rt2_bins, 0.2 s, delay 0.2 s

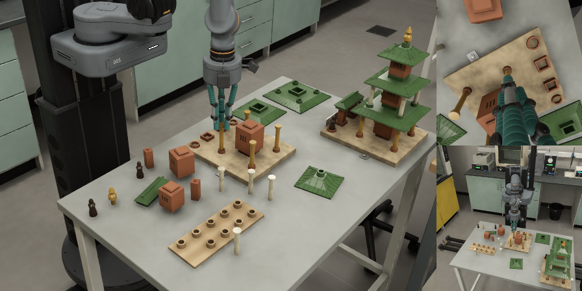R 422 113 114, 1 -1 -100, -96 -27 0, 18. Camera 1225 -765 856, -56 60 -57, 73 68 0

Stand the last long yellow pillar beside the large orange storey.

0 128 128 124 128 128 128 228
